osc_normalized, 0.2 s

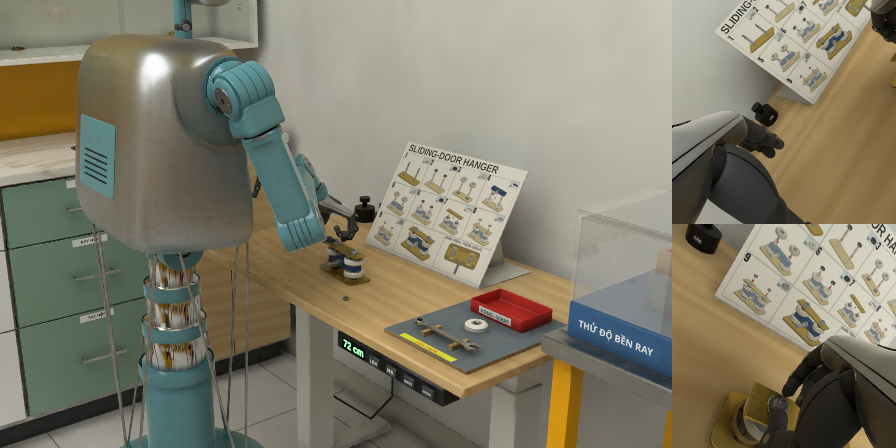R 418 -69 68, -1 0 -100, 93 -36 -1, 8, tips 17 30 106, 18 64 108, 6 43 74. L 417 199 143, 0 0 -100, -93 36 0, 96, tips 15 12 123, 21 -106 124, 4 -106 125. Base. Camera -779 -1623 749, 58 76 -31, 79 -61 0

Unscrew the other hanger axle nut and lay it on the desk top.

[-0.014, 0.001, 0.005, 0.003, -0.003, -0.348, 0.84, 0.000, 0.000, 0.000, 0.000, 0.000, 0.000, 0.000, 0.000, 0.000, 0.000, 0.000, 0.000, 0.000, 0.000, 0.000, -1.00, 0.000, 0.000, 0.000, 0.000, 0.000, 0.000, 0.000, 0.000, 0.000, 0.000, 0.000, 0.000]
